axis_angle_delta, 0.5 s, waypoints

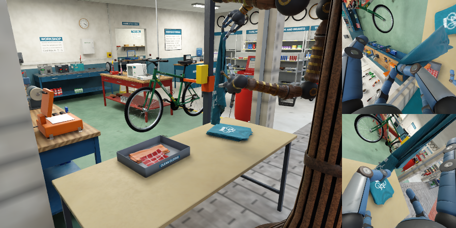R 583 -81 494, 71 -66 -25, -68 -74 3, 68, tips 0 -44 179, 144 0 159, 0 44 179, -146 0 157. L 747 -225 862, 70 10 -70, -47 -68 -57, 0, tips 0 7 178, 115 0 177, 4 -13 179, -115 0 177. Base. Camera -354 1295 789, 72 -63 -29, -66 -75 -3

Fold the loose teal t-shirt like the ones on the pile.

right position: 3.7 -1.9 -1.0; rotation: -0.85 0.45 -0.29 12.5; gripper: 2.5; thumb: 0.0 1.7 -0.2; index: 0.0 0.0 -0.1; middle: 0.0 -2.0 -0.4; ring: 0.2 0.0 0.2
left position: 0.1 0.0 0.0; thumb: 0.0 -2.8 -2.1; index: 0.0 0.0 0.0; middle: -0.4 4.2 -3.4; ring: 0.0 0.0 0.0
base: 0.0 0.1 0.0
